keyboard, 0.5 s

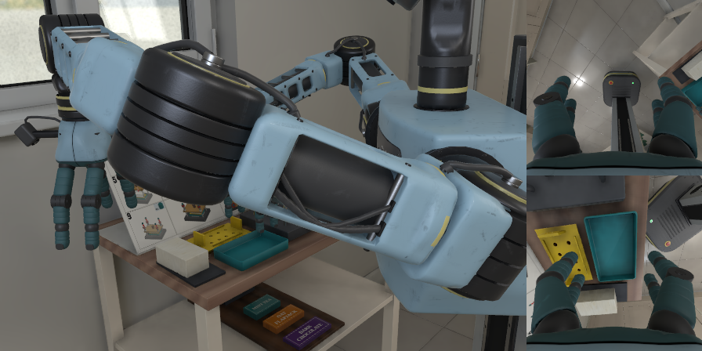R -40 400 966, 1 100 0, 64 0 -77, 94, tips 19 -57 133, 19 54 133, -19 54 133, -19 -54 133. L -223 243 598, 0 100 0, 10 0 99, 112, tips 19 66 131, 19 -66 131, -19 -66 131, -19 66 131. Base. Camera 489, -1 31 95, 100 3 0

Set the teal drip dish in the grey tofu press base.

R> a3 f9 s3 q3 z7 thumb 0 -4 -1 index 0 7 -2 middle 0 7 -2 ring 0 -7 -2
